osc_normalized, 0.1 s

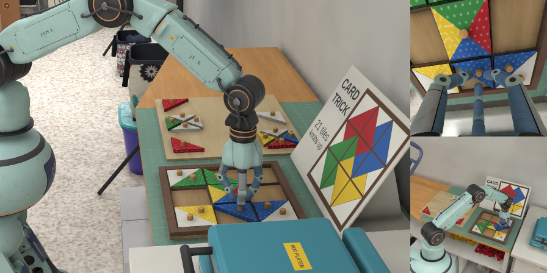R 536 -317 56, 0 0 -100, 78 -62 0, 23, tips 0 -20 147, 17 10 146, -17 10 147. Base. Camera 249 -1655 842, 14 90 -42, 99 -14 2

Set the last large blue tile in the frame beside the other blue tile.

[0.000, 0.000, 0.017, 0.000, 0.000, 0.000, 0.68, 0.000, 0.000, 0.000, 0.000, 0.000, 0.000, 0.000, 0.000, 0.000, 0.000, 0.000, 0.000]
